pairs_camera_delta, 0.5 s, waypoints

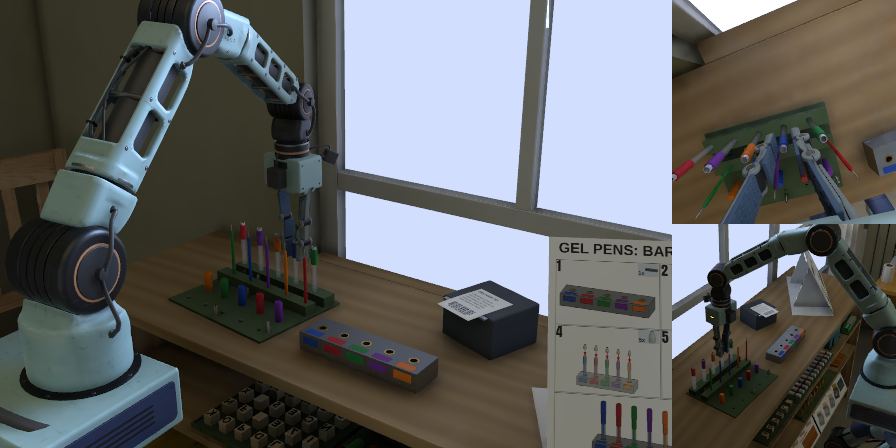R -77 44 1467, 1 94 34, 73 22 -65, 23. Camera 644, -1 -94 -34

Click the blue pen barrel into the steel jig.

position x=+0 y=+0 z=+0 rotation rx=-0.2 ry=-0.8 rz=-0.4 grip=-23
